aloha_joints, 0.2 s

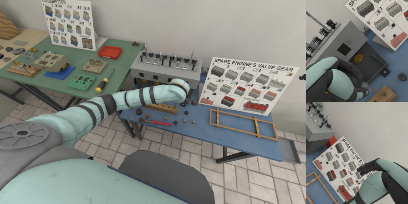R joints 77 102 -61 121 107 -67 51, 454 -328 1119, 0 0 -100, 98 21 0, 81, tips 13 -10 103, 18 89 104, 3 90 105. L joints 48 23 -52 103 51 -113 106, 483 33 873, 0 0 -100, -100 -6 0, 18, tips 13 -24 105, 20 -55 105, 5 -55 105. Torso joints 274. Base. Head 20 52. Camera 108 23 1389, 50 21 -84, 34 -94 -3
[0.835, 0.396, -0.911, 1.794, 0.883, -1.973, 1.851, 0.22, 0.013, -0.024, 0.105, 0.020, -0.055, 0.105, 0.005, -0.055, 0.105, 1.345, 1.776, -1.057, 2.115, 1.870, -1.178, 0.895, 1.00, 0.013, -0.010, 0.103, 0.018, 0.089, 0.104, 0.003, 0.090, 0.105, 0.274, 0.000, 0.000, 0.000, 0.346, 0.908]

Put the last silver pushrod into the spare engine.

[0.836, 0.396, -0.911, 1.793, 0.884, -1.974, 1.850, 0.22, 0.013, -0.023, 0.105, 0.020, -0.055, 0.106, 0.005, -0.054, 0.105, 1.345, 1.775, -1.058, 2.114, 1.870, -1.178, 0.895, 1.00, 0.013, -0.010, 0.103, 0.018, 0.089, 0.104, 0.003, 0.089, 0.105, 0.274, 0.000, 0.000, 0.000, 0.346, 0.908]
